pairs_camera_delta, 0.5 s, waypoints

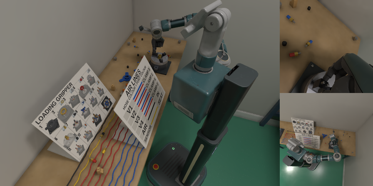R 106 -305 1316, -7 81 59, 33 -54 78, 7, tips 15 31 124, 16 62 125, 7 45 63, -10 42 56, -22 42 51. Base. Camera 884, 0 -68 -73

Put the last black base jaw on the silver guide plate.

position x=-1 y=+3 z=+1 rotation rx=-1.0 ry=+1.0 rz=+0.4 grip=-7 thumb thumb_x=+1 thumb_y=+11 thumb_z=-3 index index_x=+2 index_y=-11 index_z=-3 middle middle_x=+0 middle_y=+0 middle_z=+0 ring ring_x=-1 ring_y=+2 ring_z=-1 little little_x=+1 little_y=-1 little_z=+1 | base forward=+0 left=+0 turn_left=+0.0
